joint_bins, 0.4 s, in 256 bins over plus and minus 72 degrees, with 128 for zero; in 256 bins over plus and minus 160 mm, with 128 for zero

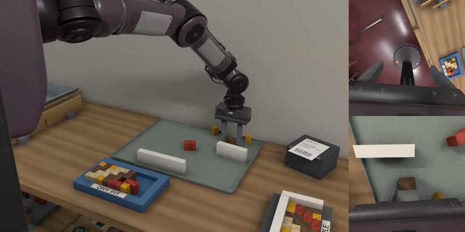R joints 56 76 -122 34 -34 42 133, 228 -774 893, 0 0 -100, 86 51 0, 40. L joints 161 11 -133 121 -34 49 -163, 373 42 1257, 0 0 -100, 0 -100 0, 110. Torso joints 879. Base. Camera -606 -36 1470, 78 -48 -41, -52 -86 1

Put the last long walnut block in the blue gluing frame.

160 147 129 150 98 106 99 80 128 128 128 128 128 128 128 255 128 128 128 128
